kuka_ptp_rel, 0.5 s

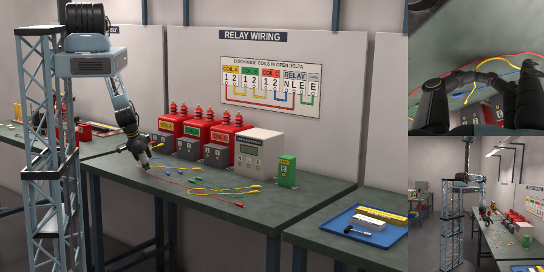R joints -99 87 -17 120 3 -40 -5, 218 425 33, 28 28 -92, -25 94 21, 0, tips 0 -12 159, 30 106 172, 0 6 161, -30 94 177. Torso joints 932. Base. Camera 459 -1898 763, 1 97 -24, 100 -1 0

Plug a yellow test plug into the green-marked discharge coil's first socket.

PTP_REL {A1 0.73, A2 -1.32, A3 3.79, A4 0.43, A5 5.46, A6 0.29, A7 -5.86}
GRIP(0.1)
SET_torso({t1 -5.7})
